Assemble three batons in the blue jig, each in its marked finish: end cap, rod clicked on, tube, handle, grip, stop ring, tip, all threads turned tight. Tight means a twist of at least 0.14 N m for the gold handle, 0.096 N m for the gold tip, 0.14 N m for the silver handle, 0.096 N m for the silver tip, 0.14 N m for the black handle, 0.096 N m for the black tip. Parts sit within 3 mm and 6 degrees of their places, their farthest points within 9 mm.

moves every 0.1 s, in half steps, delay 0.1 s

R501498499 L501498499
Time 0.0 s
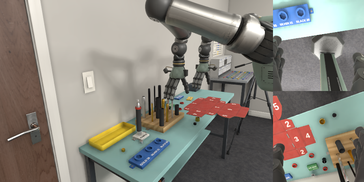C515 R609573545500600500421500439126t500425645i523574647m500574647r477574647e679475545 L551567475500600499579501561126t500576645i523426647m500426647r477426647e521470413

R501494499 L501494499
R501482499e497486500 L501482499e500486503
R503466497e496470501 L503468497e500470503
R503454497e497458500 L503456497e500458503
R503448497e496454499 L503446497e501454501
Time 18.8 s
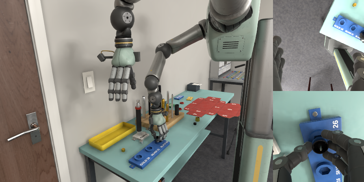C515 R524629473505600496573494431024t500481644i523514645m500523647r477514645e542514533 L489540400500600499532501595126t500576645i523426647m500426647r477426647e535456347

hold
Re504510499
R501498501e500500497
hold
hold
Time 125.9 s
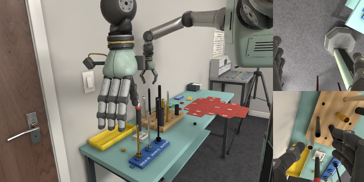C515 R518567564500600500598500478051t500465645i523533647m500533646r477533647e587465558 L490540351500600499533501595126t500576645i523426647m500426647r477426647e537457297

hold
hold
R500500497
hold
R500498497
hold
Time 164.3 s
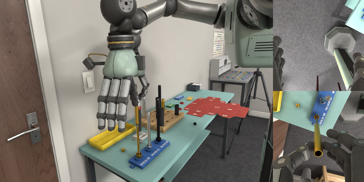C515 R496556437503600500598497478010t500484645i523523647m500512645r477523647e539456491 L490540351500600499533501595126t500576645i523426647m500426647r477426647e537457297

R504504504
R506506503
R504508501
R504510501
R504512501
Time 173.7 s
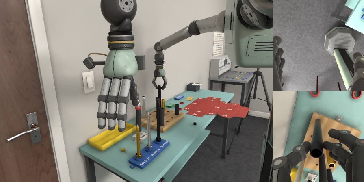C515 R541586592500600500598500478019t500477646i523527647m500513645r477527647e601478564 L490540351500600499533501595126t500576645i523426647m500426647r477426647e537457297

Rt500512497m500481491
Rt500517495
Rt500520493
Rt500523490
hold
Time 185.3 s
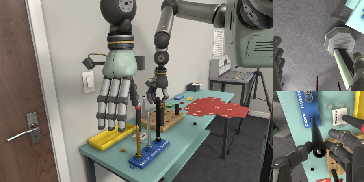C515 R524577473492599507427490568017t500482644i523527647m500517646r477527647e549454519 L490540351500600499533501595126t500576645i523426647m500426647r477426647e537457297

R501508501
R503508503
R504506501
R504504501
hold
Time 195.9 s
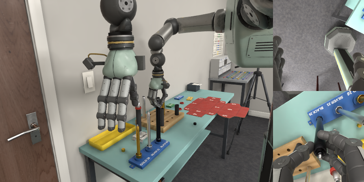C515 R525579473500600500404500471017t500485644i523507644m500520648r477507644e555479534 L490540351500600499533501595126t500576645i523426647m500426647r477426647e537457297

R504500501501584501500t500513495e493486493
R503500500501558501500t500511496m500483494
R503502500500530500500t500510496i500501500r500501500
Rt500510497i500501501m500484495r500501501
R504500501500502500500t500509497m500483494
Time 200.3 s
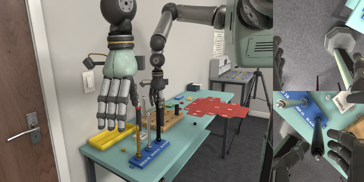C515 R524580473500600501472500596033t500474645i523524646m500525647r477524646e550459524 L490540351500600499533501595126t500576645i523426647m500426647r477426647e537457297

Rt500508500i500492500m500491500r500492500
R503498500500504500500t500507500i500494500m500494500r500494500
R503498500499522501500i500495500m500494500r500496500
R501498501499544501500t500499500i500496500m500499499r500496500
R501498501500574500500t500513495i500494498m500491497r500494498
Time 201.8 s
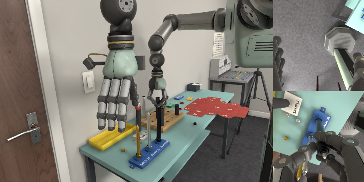C515 R524580473500600501593500462017t500489643i523502641m500524648r477502641e553474532 L490540351500600499533501595126t500576645i523426647m500426647r477426647e537457297

R503500503500614500500t500506497i500505502m500480494r500505502
R504500501501612501500t500506498i500504502m500481495r500504502
R506500503501612501500t500506498i500503501m500483495r500503501e500504503
R506500503500614503500t500506498i500503501m500481494e499492499 Le499500501
R506500503501614501500m500483495r500502501
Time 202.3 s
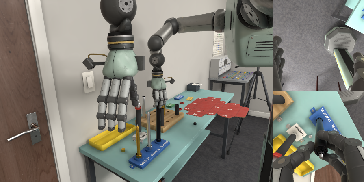C515 R524580474500600500512500401018t500485645i523508644m500521648r477507644e554477533 L490540351500600499533501595126t500576645i523426647m500426647r477426647e537457297

R506500500501614501500m500485496e499502499
R504500501500612500500t500507497m500484494e497492497
R504500501500612500500
R504500501501612501500e499504499 Le496496504
R506500500501614501500t500510496m500484495e497496497
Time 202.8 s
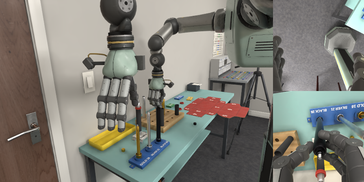C515 R524580473501600500419501441018t500484645i523509644m500519647r477509645e554477533 L490540351500600499533501595126t500576645i523426647m500426647r477426647e537457298

R504500499500610503500t500512495i500499499m500483494r500499499
R504500499500588503500t500514495i500498499m500482494r500498499
R503500500500562500500e499508499
R501500501500532500500t500515494i500497499m500480493r500498499
Rt500514495i500498500
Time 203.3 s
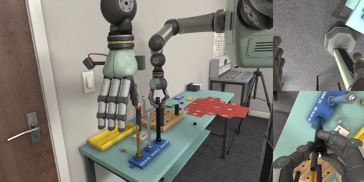C515 R525580473500600500400500507017t500485644i523507643m500520648r477507644e555479533 L490540351500600499533501595126t500576645i523426647m500426647r477426647e537457297

Rt500512495i500499500m500483494
R504500501500500500500t500510496i500501501r500501501
Rt500509497i500502501m500484495r500502501
Rt500507497i500503501m500485495
R501500501t500505498i500502501m500489497
Rt500502499i500499500m500496499r500499500
R501500501500500500500t500501500m500501500r500499500
Rt500500499i500499499r500500499
R503500500500496500500t500499500i500501500m500501500r500501500
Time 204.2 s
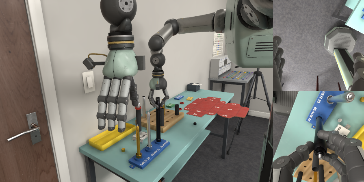C515 R525580473500600500400500508020t500484645i523507644m500522648r477507644e555479533 L490540351500600499533501595126t500576645i523426647m500426647r477426647e537457297

R504500501500478500500i500502500r500502500
R503500503500456500500t500497500i500504500m500503499r500504500
R500498506499426499500t500493500i500510501m500506499r500510501
R497498506499400499500t500490500i500514502r500513502e496476496
R494498506500388500500t500493500i500512502m500502499r500512502
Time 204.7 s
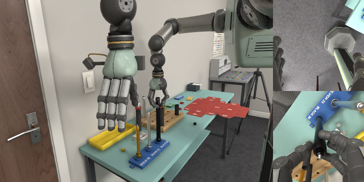C515 R524580474501600500406501465029t500479645i523513645m500526647r477514644e554476533 L490540351500600499533501595126t500576645i523426647m500426647r477426647e537457297

R493498501500388500500i500508501m500499499
R496500499499388499500i500504501m500497500r500505501e491482486
R496498496499388499500m500498500
R499498496500388500500e489476480
R501498493500388500500i500501500
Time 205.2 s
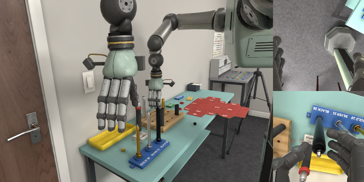C515 R522580473500600500484501401034t500474645i523524647m500525647r477524646e552470529 L490540351500600499533501595126t500576645i523426647m500426647r477426647e537457297

R506498494499388499500
R507498496499386499500e493472482
R507498496500388500500e491472480
R508498494500386500500e493474482
R510498496499386499500e494474483
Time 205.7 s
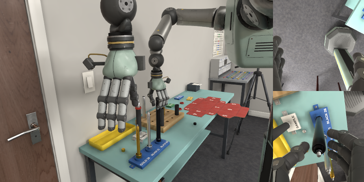C515 R523580471500600501579500439034t500474645i523524647m500525647r477524646e550462525 L490540351500600499533501595126t500576645i523426647m500426647r477426647e537457297

R511500500499390499500e496478484
R510498501500390500500
R511500503500388500500e500494497
R510498504499386499500e501502501
R509500506499386499500e503510508
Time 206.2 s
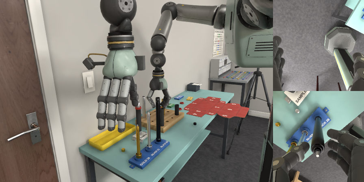C515 R525580471500600500588500548034t500474645i523524647m500525647r477524646e550459523 L490540351500600499533501595126t500576645i523426647m500426647r477426647e537457298

R507498507500386500500e503502506
R509500508500386500500e504506510
R506498508500388500500e501500501
R503498508499388499500e503504506
R500498508499388499500e503502506
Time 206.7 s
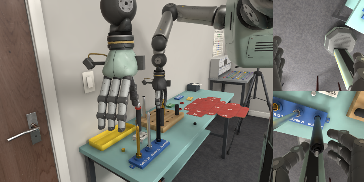C515 R526580473500600501511499599034t500474645i523524647m500525647r477524646e551459525 L490540351500600499533501595126t500576645i523426647m500426647r477426647e537457297

R501500510500388500500
R500498508500388500500
R499498507499390499500
R499498504500414500500
R500500503500440500500e496484484
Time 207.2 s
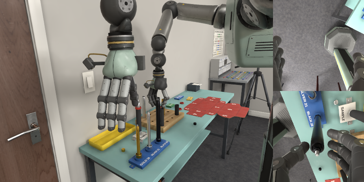C515 R525580475500600500421500561034t500474645i523524647m500525647r477524646e551455523 L490540351500600499533501595126t500576645i523426647m500426647r477426647e537457297

R500498503500470500500
R501498501500490500500
hold
hold
Rt500501500i500498500m500498500r500499500
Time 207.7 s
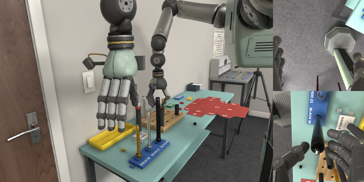C515 R525580475500600500410500544034t500474645i523524647m500525647r477524646e550453521 L490540351500600499533501595126t500576645i523426647m500426647r477426647e537457297

R503498500t500505500i500495500m500495500r500496500
Rm500495500
Rt500505500i500495500m500495500r500496500
Rt500505500i500495500m500495500r500496500
R504498501t500505500i500495500m500495500r500496500
Rt500505500i500495500m500495500r500496500
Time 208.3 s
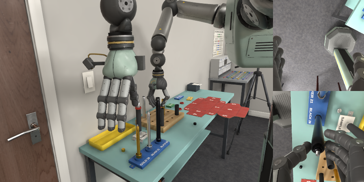C515 R525580475500600501410500544020t500480645i523518647m500518647r477519646e550453521 L490540351500600499533501595126t500576645i523426647m500426647r477426647e537457297

R503498500500502500500t500505500i500495500m500495500r500496500
R503498500500520500500t500499500i500495500m500500499r500496500
R506500500500542500500t500499500i500495500m500500499r500496500
R507500499499570501500i500499500r500496500
R507500496500592503500i500501500r500496500
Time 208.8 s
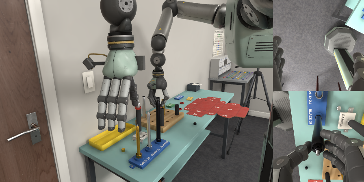C515 R526580474501600500422500563018t500481645i523511647m500517647r477513646e551456523 L490540351500600499533501595126t500576645i523426647m500426647r477426647e537457297

R504498496501602501500r500496500
R504498493500606500500r500496500e499522507
R503500494500606500500r500495500
R500500494501606501500r500495500
R500498494501604501500t500502500i500499500r500501500
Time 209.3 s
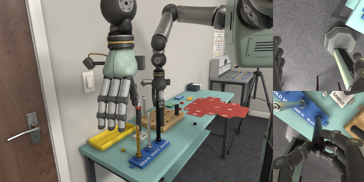C515 R526580473501600500509500600019t500481645i523512647m500517647r477507647e551462526 L490540351500600499533501595126t500576645i523426647m500426647r477426647e537457297

R499498496501604501500t500514494i500493497m500493498r500495497
R499500499500606500500t500526487i500486494m500486495r500489494e500522506
R497500497500606503500t500532481i500482492m500481492r500484492
R496498499500606503500t500529483i500482492m500480492r500489494
R496498499500606500500i500481491m500479491r500494497
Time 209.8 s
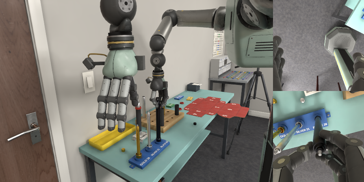C515 R525580471500600501588500548012t500487643i523511646m500517646r477495640e551469528 L490540351500600499533501595126t500576645i523426647m500426647r477426647e537457297

R496498501500606500500t500526485i500480491
R496498501500602503500m500478491e503518506
R497498503500580503500
R499498504500558503500
R499498504501550501500
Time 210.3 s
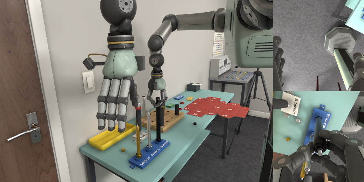C515 R523580471501600500593500464012t500488643i523511646m500517646r477491638e552474530 L490540351500600499533501595126t500576645i523426647m500426647r477426647e537457297

R500498503500546500500
R500498503499546501500
R501496504500546503500
R501496504501544501500
R501498504501546501500
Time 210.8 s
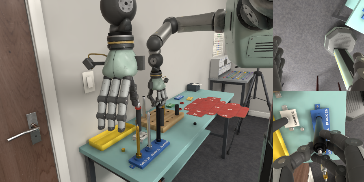C515 R522580472501600500565500424012t500488643i523511646m500517646r477491638e553477531 L490540351500600499533501595126t500576645i523426647m500426647r477426647e537457297

R501498504500546503500e501502504
R501496504500544503500
R503498506501544501500
R503498506501546501500e500498500
R501496504501546501500e496482496
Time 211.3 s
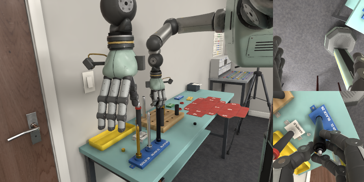C515 R522580473501600500531500405012t500488643i523511646m500517646r477491638e554478532 L490540351500600499533501595126t500576645i523426647m500426647r477426647e537457297

R501496504501546501500
R501498504501546501500
R503498506501546501500
R506496506501546501500
R506496506501546501500
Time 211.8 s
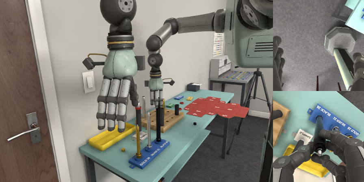C515 R522580474501600500488500401012t500487643i523511646m500517646r477491638e554478533 L490540351500600499533501595126t500576645i523426647m500426647r477426647e537457297

R504498504500546503500e500496503
R504498504501546501500t500525486i500479490m500477490e496480496
R504496504501544501500
R504496504501544501500e500500500
R504496504500546500500
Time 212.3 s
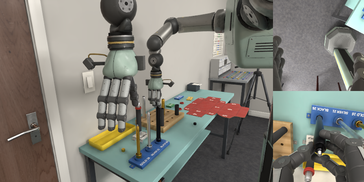C515 R522580474500600500448500415012t500487643i523511646m500517646r477491638e555477534 L490540351500600499533501595126t500576645i523426647m500426647r477426647e537457297

R504498504500546500500
R507496504501546501500
R507496504503544500500e496492496
R504496501503534500500e491482492
R503498500500496500500e500504500 Le496500501
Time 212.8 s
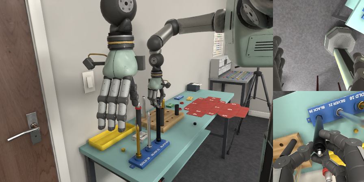C515 R523580475500600500418500443012t500487643i523510646m500517646r477491638e555477534 L490540351500600499533501595126t500576645i523426647m500426647r477426647e537457297

Re503512503
hold
hold
hold
Rt500522489i500483492m500480492
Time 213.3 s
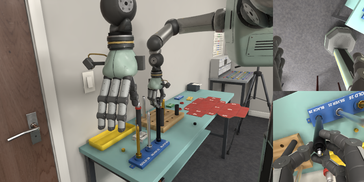C515 R523580475500600499420500439012t500487643i523510646m500517646r477491638e556479535 L490540351500600499533501595126t500576645i523426647m500426647r477426647e537457297

R503498503500502500500t500510496i500493497m500491497
R503498503t500499500i500500501m500500501
Ri500501500m500501500r500501500
R504500501501498501500r500502500
Rt500500499i500501499m500500499
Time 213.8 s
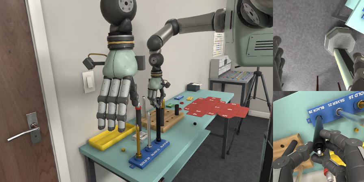C515 R523580475500600499420499440017t500485644i523512647m500519647r477492638e556479535 L490540351500600499533501595126t500576645i523426647m500426647r477426647e537457297

Rt500499500i500502500m500502500r500503501
R501498501t500494500i500508500m500506500r500510503
R501486501500498500500t500488501i500514500m500510500r500522506
R501472501500492500500t500486500i500517499m500511499r500525506e497464497
R503448503500478500500t500491501i500509500m500506500r500523505e500438497
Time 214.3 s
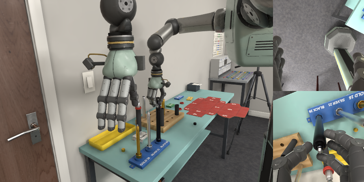C515 R523577475500600499422499437035t500475644i523524646m500528647r477511644e556475535 L490540351500600499533501595126t500576645i523426647m500426647r477426647e537457297

R501430510500464500500t500496501i500503501m500501500r500515503e509434503
R496426535499448499500m500498500e524436515
R492436565500434497500i500498500m500497500r500504500e535428521
R485460592500426500500t500501500m500497500r500502500e543442525
R479484609500422500500i500499500e545474536
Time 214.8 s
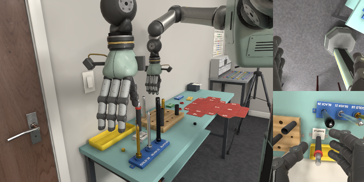C515 R520561488500600500464500407038t500471645i523527647m500528647r477525646e564457540 L490540351500600499533501595126t500576645i523426647m500426647r477426647e537457297

R480500615499422499500e543502539
R480506618500420500500e536502529
R480512618500418500500e530494521
R478512613501418501500e523508520
R479516612501420501500e516524518
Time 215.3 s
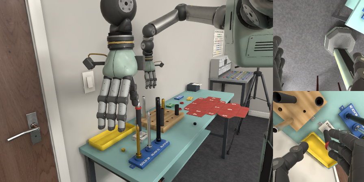C515 R513563520501600500537500407037t500472645i523526647m500526647r477526646e574457548 L490540351500600499533501595126t500576645i523426647m500426647r477426647e537457297

R481522613501420501500e509530514
R482530606500422500500e506534511
R485536592500430500500e499540507
R488542572501444501500e489542500
R493542550501458501500e490538499
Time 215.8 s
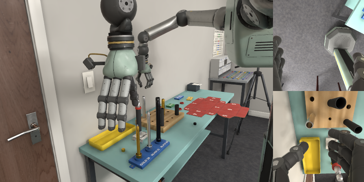C515 R508573548501600500588500453037t500472645i523526647m500526647r477526646e575466551 L490540352500600499533501595126t500576645i523426647m500426647r477426647e537457297

R497534525501474501500e490534499 Le496490507
R500522508501488501500e493526499
R501510501
R503504500500498500500
hold
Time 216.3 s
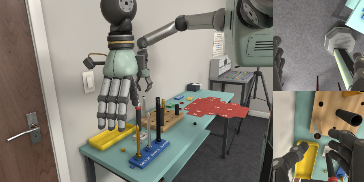C515 R507578550500600501592500461037t500472645i523526647m500526647r477526646e574472551 L490540351500600499533501595126t500576645i523426647m500426647r477426647e537456297

hold
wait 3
R503498497
hold
hold
hold
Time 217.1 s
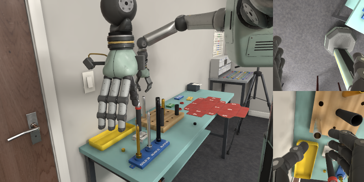C515 R507578549500600501592500461037t500472645i523526647m500526647r477526646e574472551 L490540351500600499533501595126t500576645i523426647m500426647r477426647e537456297

R503504500
R503512500
R501524499
R500534500
R503542500
R503544500
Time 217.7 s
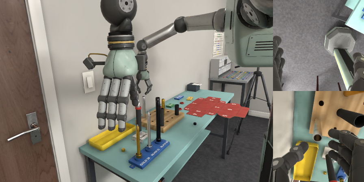C515 R507584549501600500592500461037t500472645i523526647m500526647r477526646e572476550 L490540351500600499533501595126t500576645i523426647m500426647r477426647e537456297

R503542500
R501536501
R503526500
R503516500
R503508500
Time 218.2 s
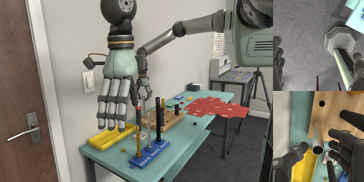C515 R507594549501600500592500461037t500472645i523526647m500526647r477526646e570481549 L490540351500600499533501595126t500576645i523426647m500426647r477426647e537456297

hold
R503498500
hold
Rt500509500m500492500
Rm500484497
Rm500483497
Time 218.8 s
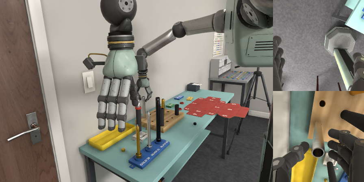C515 R507595549500600500592500461025t500477645i523526647m500520646r477526646e570482549 L490540351500600499533501595126t500576645i523426647m500426647r477426647e537456297

Rm500484496
Rt500504499m500483494
Rt500507498m500482492
Rt500510497
Rt500514495
Rt500517494
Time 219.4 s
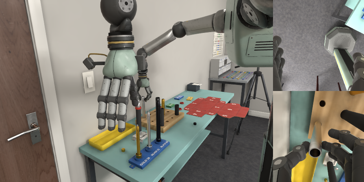C515 R507595549500600501592500461018t500476646i523526647m500512645r477526646e570482549 L490540351500600499533501595126t500576645i523426647m500426647r477426647e537456297

Rt500520492
hold
hold
R503486500500498500500
R501470499500492500500
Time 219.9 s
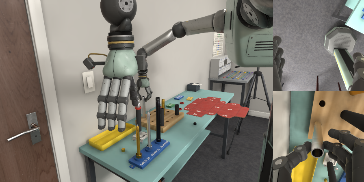C515 R507594549501600500592500462017t500480645i523526647m500515646r477526646e570481549 L490540351500600499533501595126t500576645i523426647m500426647r477426647e537456297

R503444494499480501500
R504424487499464501500
R505408469500446500500
R504402448500430500500e504430496
R504406428500422500500e500428489
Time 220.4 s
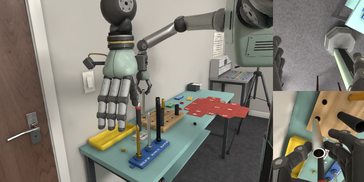C515 R507576544500600500600500495017t500481644i523526647m500516646r477526646e574467551 L490540352500600499533501595126t500576645i523426647m500426647r477426647e537457297

R507418417500420500500e493436482
R507424411500422500500
R506428408500420500500
R506432405500422497500
R508436404500422497500
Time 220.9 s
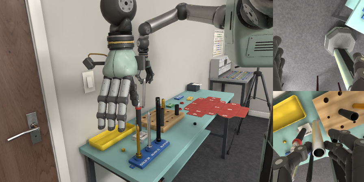C515 R508555521500600501576500565017t500481644i523526647m500516646r477526646e572451545 L490540351500600499533501595126t500576645i523426647m500426647r477426647e537457297

R506436400500420500500
R508438398500420500500
R508440398499420499500e476450448
R508444401499422499500e477452444
R508444398500422500500e477454441
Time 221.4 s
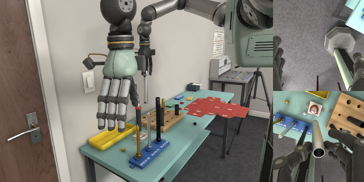C515 R510539493500600501511499599017t500481644i523526647m500516646r477526646e567437532 L490540351500600499533501595126t500576645i523426647m500426647r477426647e537457297

R508448398500422500500e477458438
R506454400497424500500e478462436
R508462407499432499500
R508474418499446499500
R507490433499460501500
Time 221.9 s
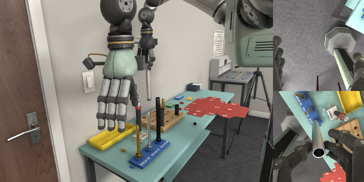C515 R511527464500600501441499581017t500481644i523526647m500516646r477526646e561427515 L490540351500600499533501595126t500576645i523426647m500426647r477426647e537456298

R504506459499476501500
R504512482500488500500
R503508494
hold
R504498501497500500500
